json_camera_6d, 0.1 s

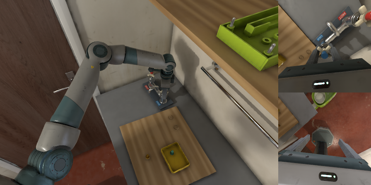R -105 513 407, 5 61 79, -36 75 -55, 128. L 153 9 1070, 5 61 79, 13 -79 60, 43. Camera 956, -5 -61 -79
{"right": {"position": [-0.105, 0.513, 0.407], "rotation": [0.931, 0.263, -0.255, -0.363, 0.750, -0.553], "gripper": 0.128}, "left": {"position": [0.153, 0.009, 1.070], "rotation": [-0.990, -0.076, 0.118, 0.132, -0.791, 0.597], "gripper": 0.043}}

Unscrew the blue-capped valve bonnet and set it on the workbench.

{"right": {"position": [-0.105, 0.513, 0.407], "rotation": [0.930, 0.264, -0.255, -0.364, 0.750, -0.552], "gripper": 0.128}, "left": {"position": [0.153, 0.008, 1.070], "rotation": [-0.990, -0.077, 0.117, 0.133, -0.791, 0.597], "gripper": 0.066}}
